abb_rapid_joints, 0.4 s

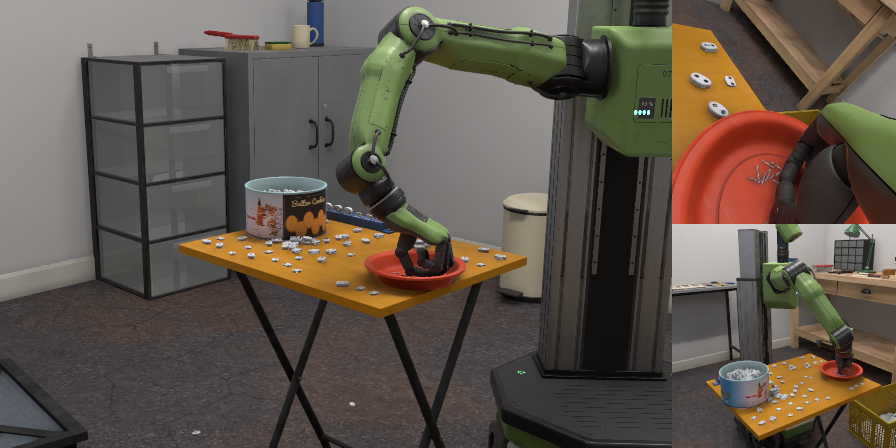R joints -58 117 77 58 49, 399 -437 -2, 0 5 -100, 17 98 5, 0, tips 17 39 106, 19 51 107, 6 44 68, -10 41 60. Torso joints 413. Base. Camera 1808 -530 444, -97 -4 -24, -5 100 1
MoveAbsJ [-57.7,117.2,77.4,58.0,48.7], vmax, fine, tool0;
g_MoveTo 0.0;
Set_thumb [17.4,38.9,105.8];
Set_index [19.2,51.1,107.4];
Set_middle [6.1,43.7,68.0];
Set_ring [-9.9,41.0,60.4];
Set_torso [413.0];
Set_base [0.0,0.0,0.0];

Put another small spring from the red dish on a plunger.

MoveAbsJ [-57.6,117.3,77.5,58.0,48.8], vmax, fine, tool0;
Set_thumb [17.5,41.9,104.7];
Set_index [19.6,49.4,106.7];
Set_middle [6.0,43.6,67.4];
Set_ring [-9.9,41.2,60.2];
Set_torso [438.9];
